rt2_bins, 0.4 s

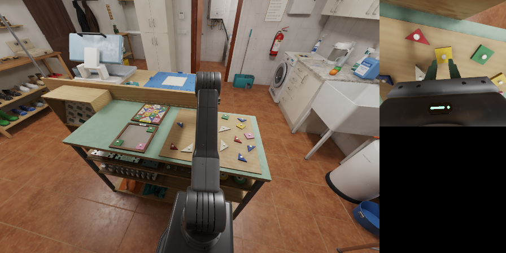R 764 25 69, 0 0 -100, 26 -97 -1, 28. Base. Head 11 42. Camera -84 16 666, 73 15 -67, 20 -98 0

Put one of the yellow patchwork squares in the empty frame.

0 130 125 124 128 128 128 190 128 128 128 128 128
